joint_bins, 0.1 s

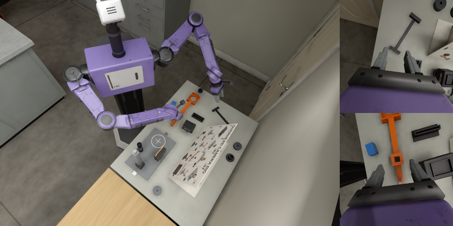R joints 72 -13 86 75 72 72 -60, 303 267 81, -28 42 -87, 83 56 0, 70. L joints 64 131 95 132 55 56 36, 306 566 145, 36 28 -89, 61 -79 0, 45. Torso joints 827. Base. Camera 812 -30 1166, -43 20 -88, 34 94 5

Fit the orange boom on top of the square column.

124 123 126 121 127 125 127 190 128 128 128 128 128 128 128 123 128 128 128 128
